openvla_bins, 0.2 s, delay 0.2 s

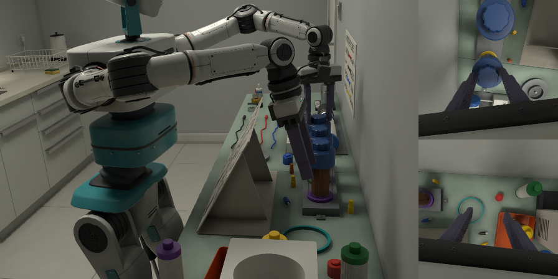R 218 59 1009, 31 92 24, -29 33 -90, 72. L 352 -71 1474, 7 94 33, -99 9 -5, 57. Base. Camera 1444, -7 -94 -33

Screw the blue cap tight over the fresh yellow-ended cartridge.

128 128 128 128 128 128 142 128 128 128 128 128 128 68 128 128 128
